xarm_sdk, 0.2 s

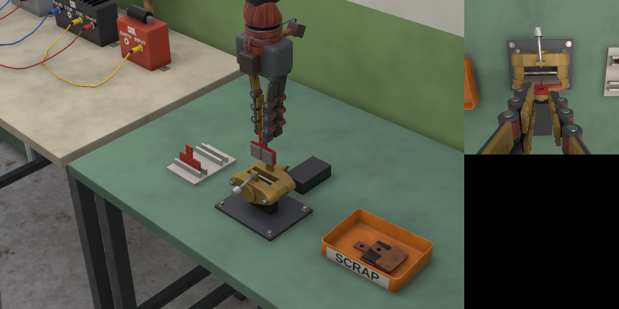R 717 -106 1035, 1 1 -100, -38 93 1, 17. Camera 230 -1146 1752, 31 77 -56, 92 -40 -4
arm.set_servo_cartesian([717.3, -105.8, 1035.3, 179.6, 0.5, -157.9])
arm.set_gripper_position(109)

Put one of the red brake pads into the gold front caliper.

arm.set_servo_cartesian([718.5, -106.5, 1017.7, 180.3, 0.5, -159.3])
arm.set_gripper_position(3)
